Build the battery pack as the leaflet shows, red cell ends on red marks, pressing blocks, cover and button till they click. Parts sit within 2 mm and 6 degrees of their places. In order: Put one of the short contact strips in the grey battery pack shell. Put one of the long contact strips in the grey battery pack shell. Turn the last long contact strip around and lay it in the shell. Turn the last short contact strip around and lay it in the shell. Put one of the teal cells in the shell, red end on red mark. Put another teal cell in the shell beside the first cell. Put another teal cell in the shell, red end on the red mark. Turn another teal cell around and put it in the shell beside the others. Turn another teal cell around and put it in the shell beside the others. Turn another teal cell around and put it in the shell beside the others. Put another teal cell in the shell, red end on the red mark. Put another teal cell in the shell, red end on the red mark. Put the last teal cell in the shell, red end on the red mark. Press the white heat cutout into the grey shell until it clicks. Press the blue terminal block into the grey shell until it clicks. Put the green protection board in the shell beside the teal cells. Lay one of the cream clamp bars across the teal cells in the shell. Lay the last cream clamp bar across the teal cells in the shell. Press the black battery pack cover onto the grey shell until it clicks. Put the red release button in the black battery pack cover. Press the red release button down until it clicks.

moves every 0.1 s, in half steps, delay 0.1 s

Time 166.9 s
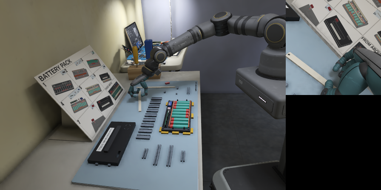C527 R480614469498598480400497497012t514522590i514557592m505536563e581546493

R499532498
R500528500
R500520500t500502500i500497500
R500510500t501505500i501495500
hold
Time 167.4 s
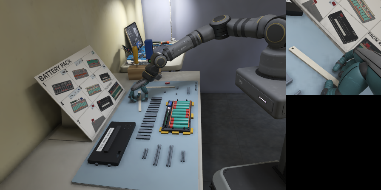C527 R480620468497598480400497496011t514523590i514556592m505536563e580549493

Ri501495500
Rt500502500i500495500
Ri500495500
Rt500502500i500495500
Rt500503500i501495500
